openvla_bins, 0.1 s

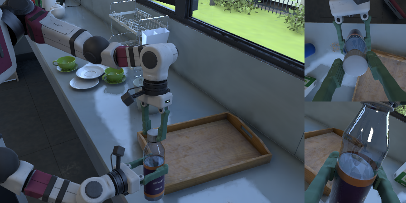R 11 187 795, 78 -22 58, 62 30 -73, 54. L 5 85 749, -2 93 37, -72 -27 64, 39. Camera 794, 1 -83 -55

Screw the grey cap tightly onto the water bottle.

128 128 128 128 128 128 112 128 128 128 128 128 128 75
